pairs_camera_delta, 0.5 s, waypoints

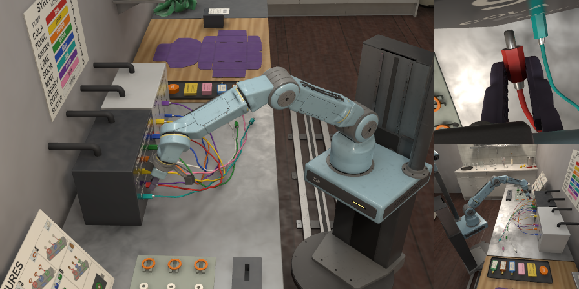R -193 122 1534, -39 73 56, 6 -58 81, 16. Base. Camera 1128, -3 -81 -58

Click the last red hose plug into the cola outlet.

position x=-21 y=+0 z=+3 rotation rx=+0.1 ry=-0.6 rz=-0.6 grip=-16 | base forward=+0 left=+0 turn_left=+0.0
